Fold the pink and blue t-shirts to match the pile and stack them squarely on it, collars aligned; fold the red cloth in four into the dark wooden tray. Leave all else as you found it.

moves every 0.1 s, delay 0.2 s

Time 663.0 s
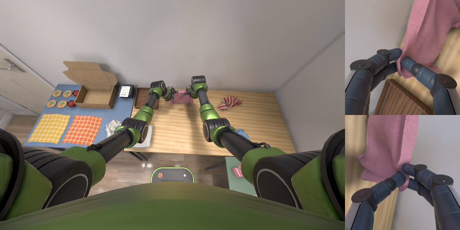C563 R530709406479576562476435572000t500496644i512507648m488510645e548637299 L499709406533565569525565428000t500507644i512491648m488488646e457637298 E500563

R500511471 L500510471501500500500
R500511471 L500510471
R500511472 L499511472
R500511474 L499511474
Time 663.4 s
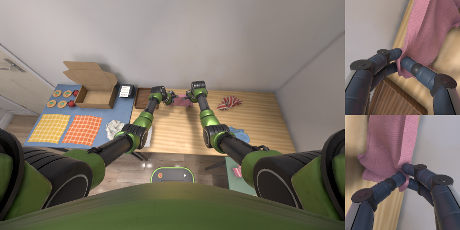C563 R531713399479576562476435572000t500496644i512507648m488510645e548641294 L499713399533564569525565428000t500507644i512491648m488488646e456640293 E500563

R500511474 L499511474
R500511475 L500511474
R500511474 L500511474
R500512475 L500512474
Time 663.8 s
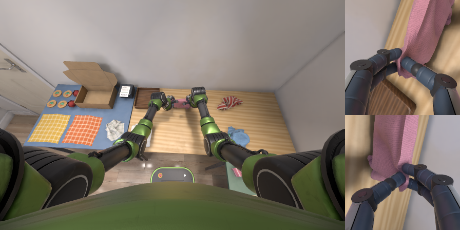C563 R531717391479576562476435572000t500496644i512507648m488510645e549645286 L499717390533564569525565428000t500507644i512491648m488488646e455645285 E500563

R500513475 L500513475
R500514476 L500514476
R500515476 L500515477
R500515477 L499515477
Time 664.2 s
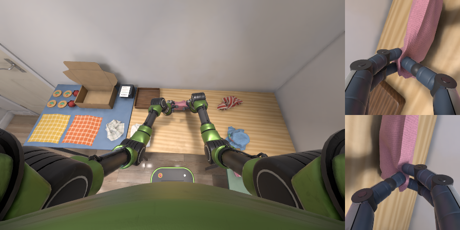C563 R531721383479576562476435572000t500496644i512507648m488510645e550649279 L499721383533564569525565428000t500507644i512491648m488488646e454648278 E500563

R500515477 L500515477
R500516477 L500515477
R500516477 L500516477
R500516478 L500517477
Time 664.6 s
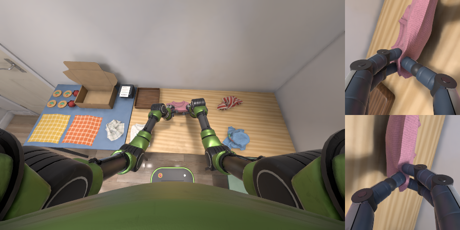C563 R531726376479576562476435572000t500496644i512507648m488510645e550651272 L499726376533564569525565428000t500507644i512491648m488488646e452650272 E500563

R500517478 L500517478
R500517478 L500517478
R500517478 L499517478
R500517478 L499517478
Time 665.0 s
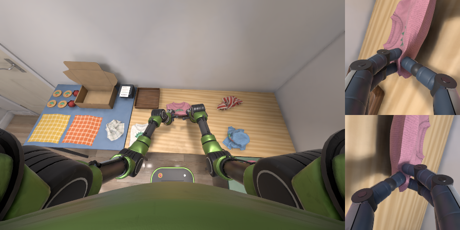C563 R531732370479576562476435572000t500496644i512507648m488510645e551652267 L499732369533564569525565428000t500507644i512491648m488488646e451652267 E500563

R500517478 L499517477
R500517477 L500516478
R500516478 L500516478
R500517478 L500517478
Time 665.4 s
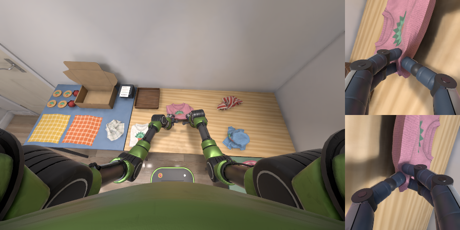C563 R531738363479576562476435572000t500496644i512507648m488510645e552653262 L499738362533564569525565428000t500507644i512491648m488488646e450653263 E500563

R500516479 L500517479
R500514481 L500515481
R500511485 L500511484
R500507490 L499506490
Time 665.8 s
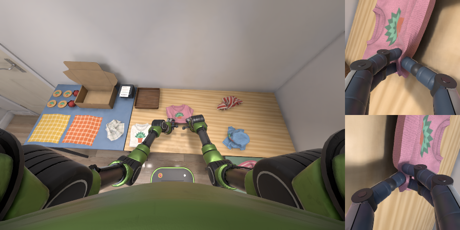C563 R531743356479576562476435572000t500496644i512507648m488510645e552654257 L499743356533564569525565428000t500507644i512491648m488488646e450654260 E500563

hold
hold
L500500499
hold
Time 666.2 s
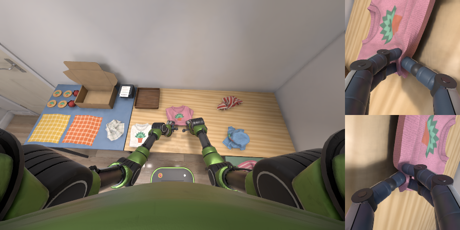C563 R531746353479576562476435572000t500496644i512507648m488510645e553654255 L499745353533564569525565428000t500507644i512491648m488488646e449654258 E500563

hold
Rt500523485i500476487m500485493 Lt500476486i500524487m500520491
Rt500508493i500490493m500495497 Lt500490494i500510493m500509496
Rt500490500i500507498m500506501 Lt500508500i500495498m500497500
Rt500483501i500513499m500510502 Lt500514502i500489499m500492501
Rt500481502i500514500m500511502 Lt500516502i500488500m500491501
Rt500488502m500507502
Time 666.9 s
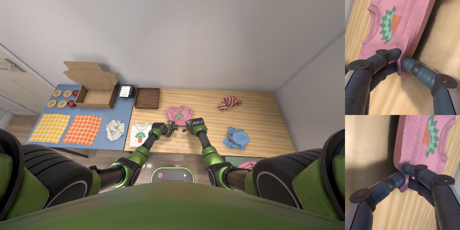C563 R531746353479576562476435572000t500495643i512508646m488511644e553654255 L499746353533564569525565428002t500508644i512490647m488488646e449654258 E500563

Rt500496501i500504501 Lt500504500i500497500m500497500
Ri500501500 Lt500499500
Rt500501500i500499500
Rt500501500m500499500 Lt500499500
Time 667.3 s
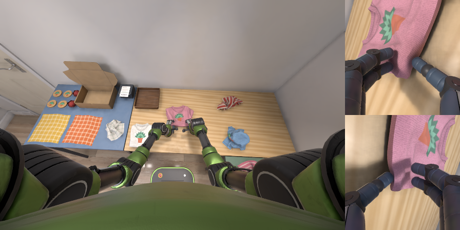C563 R531746353479576562476435572026t500478646i512521647m488521647e553654255 L499746353533564569525565428025t500522645i512479647m488480647e449654258 E500563

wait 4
R499498497 L500498497
R499495494 L500496494
R499492489 L500492489
R500487484500499499500 L500488484
R500484481 L500484481499500500500
R500482479 L500481480
